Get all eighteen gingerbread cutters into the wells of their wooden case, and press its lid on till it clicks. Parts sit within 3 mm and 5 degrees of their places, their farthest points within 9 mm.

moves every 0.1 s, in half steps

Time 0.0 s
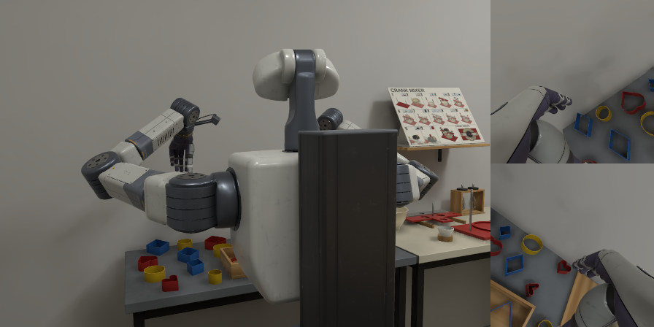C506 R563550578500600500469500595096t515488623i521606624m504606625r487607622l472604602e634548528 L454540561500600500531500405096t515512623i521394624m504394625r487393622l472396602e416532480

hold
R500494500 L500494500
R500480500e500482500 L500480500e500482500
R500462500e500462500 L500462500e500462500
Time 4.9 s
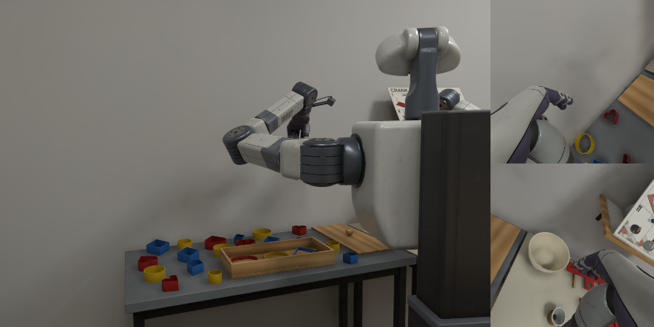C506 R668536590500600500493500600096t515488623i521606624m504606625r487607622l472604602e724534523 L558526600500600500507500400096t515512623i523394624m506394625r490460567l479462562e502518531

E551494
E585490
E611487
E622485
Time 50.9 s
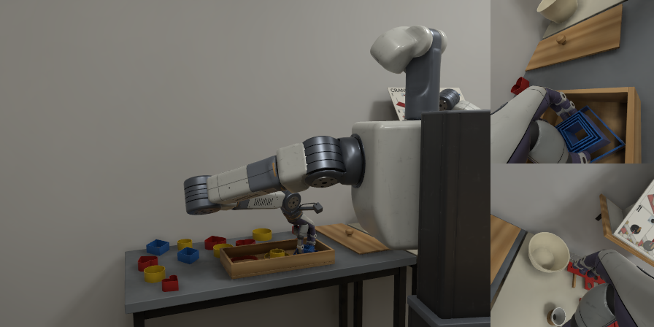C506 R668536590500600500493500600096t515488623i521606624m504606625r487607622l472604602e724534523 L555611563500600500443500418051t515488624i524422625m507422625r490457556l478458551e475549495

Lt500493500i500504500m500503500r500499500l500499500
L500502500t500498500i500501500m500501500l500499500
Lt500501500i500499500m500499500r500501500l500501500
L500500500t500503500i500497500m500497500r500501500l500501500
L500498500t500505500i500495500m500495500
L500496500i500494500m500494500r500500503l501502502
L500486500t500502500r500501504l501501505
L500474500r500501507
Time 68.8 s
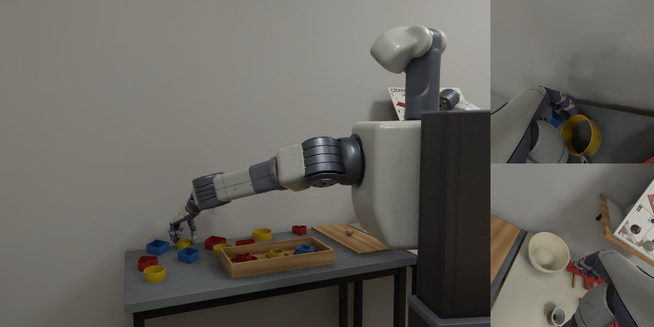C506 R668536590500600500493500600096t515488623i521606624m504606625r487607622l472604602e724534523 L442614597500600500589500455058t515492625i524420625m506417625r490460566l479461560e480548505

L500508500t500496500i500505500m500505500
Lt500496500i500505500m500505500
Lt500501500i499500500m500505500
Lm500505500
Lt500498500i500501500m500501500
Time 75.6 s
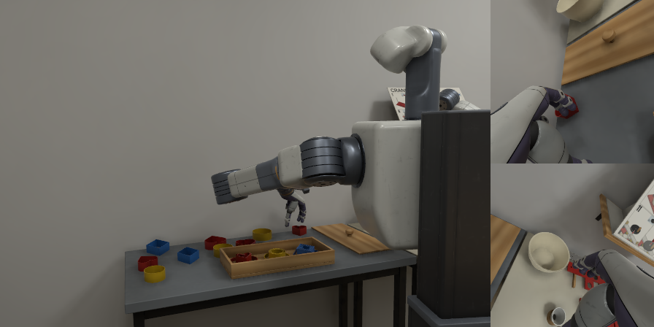C506 R668536590500600500493500600096t515488623i521606624m504606625r487607622l472604602e724534523 L551600611487599510432499427075t515498624i524408625m507408625r490460566l479461559e492548519

L547516622507518505500
L544520613507516505500
L539520602505514503500
L526518571503508502500
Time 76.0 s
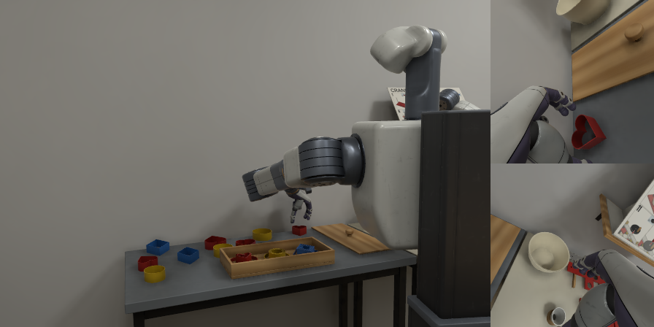C506 R668536590500600500493500600096t515488623i521606624m504606625r487607622l472604602e724534523 L560603633487598514424499435075t515498624i524408625m507408625r490460566l479461559e515549535

L515512542503506502500
L503506517504502501500
hold
hold
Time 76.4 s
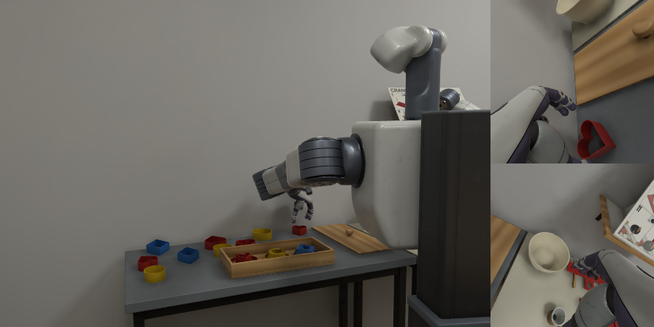C506 R668536590500600500493500600096t515488623i521606624m504606625r487607622l472604602e724534523 L561604636487598516423500436075t515498624i524408625m507408625r490460566l479461559e524549538

hold
hold
L500514500t500494500i500505500m500505500
L498526499
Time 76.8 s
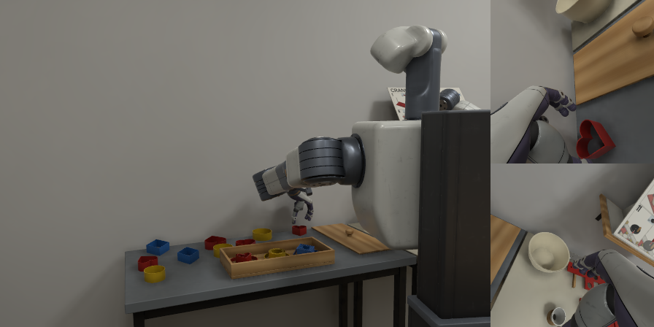C506 R668536590500600500493500600096t515488623i521606624m504606625r487607622l472604602e724534523 L561606636487598516423500436069t515495624i524411625m507411626r490460566l479461559e524549538

L500538500t500494500i500505500m500505500
L499540502t500495500i500505500m500505500
L500536500t500495500i500505500m500505500
L499522502t500495500i500505500m500505500
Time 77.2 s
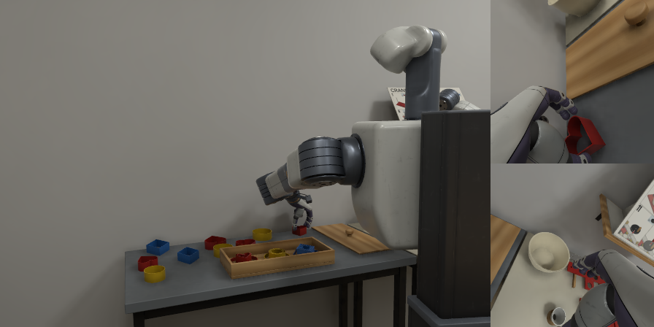C506 R668536590500600500493500600096t515488623i521606624m504606625r487607622l472604602e724534523 L561613636487598516423500436057t515489624i524417625m506417626r490460566l479461559e526552538

L502510501t500496500i500505500m500505500
L500506500t500496500i500505500m500505500
Lt500496500i500505500m500505500
Lt500501500i499500500m500505500
Lt500497500i499501500m500501499
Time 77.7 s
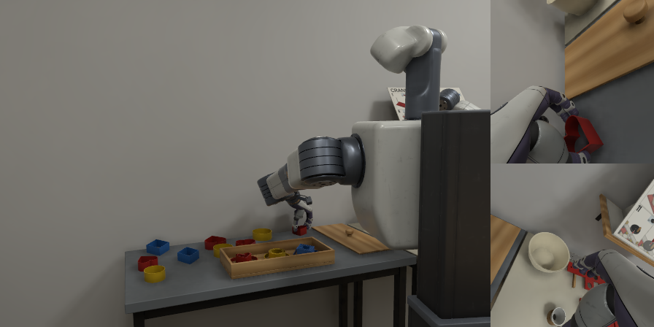C506 R668536590500600500493500600096t515488623i521606624m504606625r487607622l472604602e724534523 L561614637487598516423500436051t515488624i524421626m506423626r490460566l479461559e528553538

Lt500491500i499503500m500502499r500500498l500499498
Lt500489499i500504499m500502499r500500497l501500497
Li500505499m500504499l501500497
L500498500t501491499i500506499m500505499r500500497l501500497
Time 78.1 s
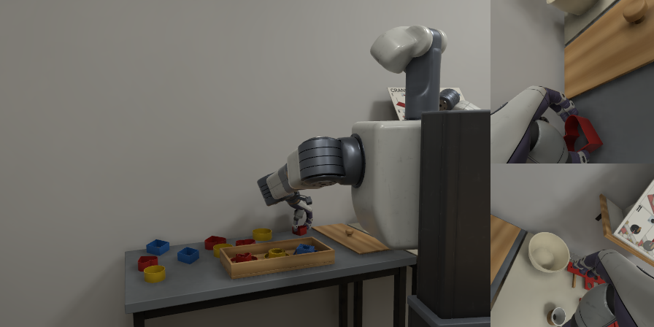C506 R668536590500600500493500600096t515488623i521606624m504606625r487607622l472604602e724534523 L561614636487598516423500436049t515485624i524421625m506422625r491460563l479461556e527553538

L500488500r500500497
L500472500l500500498
L499448497r500500497l500500498e473474503
L496432492
